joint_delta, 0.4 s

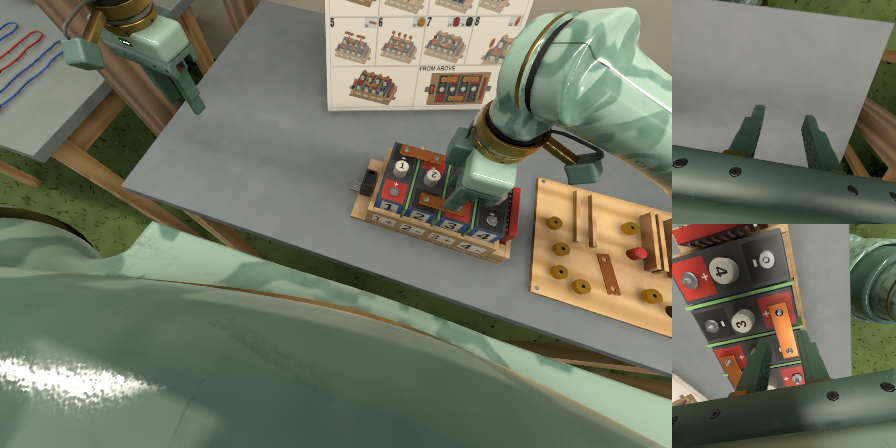R joints 75 29 -71 122 128 -135 49, 369 -91 135, 1 0 -100, -100 1 -1, 30. L joints 91 80 -80 124 130 -115 74, 373 368 174, 0 0 -100, 13 99 0, 42. Torso joints 344. Base. Head 19 68. Camera 118 19 497, 36 12 -92, 32 -95 0

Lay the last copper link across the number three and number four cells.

R543661527554562530581503 L499500500499499501499500 B500500500
